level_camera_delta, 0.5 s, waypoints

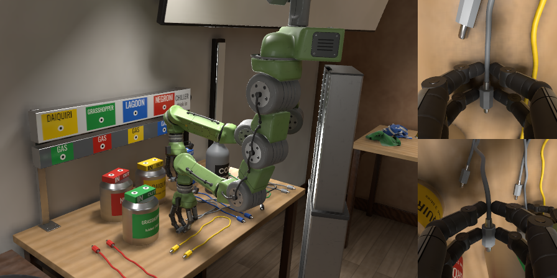R -108 616 1503, 7 98 -19, 69 -19 -70, 3, tips 18 -7 147, 18 12 148, -18 15 146, -18 -13 146. L -69 752 1341, 0 100 -1, 84 0 -54, 4, tips 18 9 147, 18 -11 147, -18 -17 147, -18 16 147. Base. Camera 767, 1 28 96, 100 -4 0

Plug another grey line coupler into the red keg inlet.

R500500500500500500497t500518490i500473486m500477489r500522489 L501502499500500500496t500483493i500523489m500522490r500478490 B500500500
